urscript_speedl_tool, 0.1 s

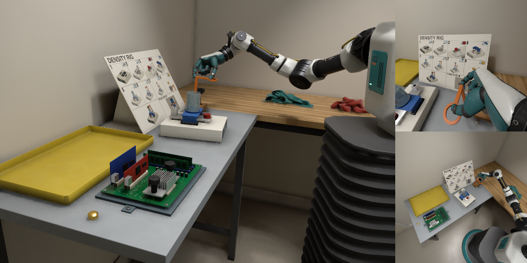R 31 225 1360, -25 74 -62, -95 -6 32, 35, tips 15 13 124, 15 81 126, 7 45 63, -10 42 56, -22 41 51. Base. Camera 396, 1 33 94, 100 -4 0

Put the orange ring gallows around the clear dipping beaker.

speedl(in_tool([0.183, 0.011, 0.101, 0.16, -0.01, -0.10]), a=5)
rq_move(203)
set_thumb([0.000, 0.000, 0.000])
set_index([0.000, 0.000, 0.000])
set_middle([0.000, 0.000, 0.000])
set_ring([0.000, 0.000, 0.000])
set_little([0.000, 0.000, 0.000])
set_base([0.000, 0.000, 0.00])
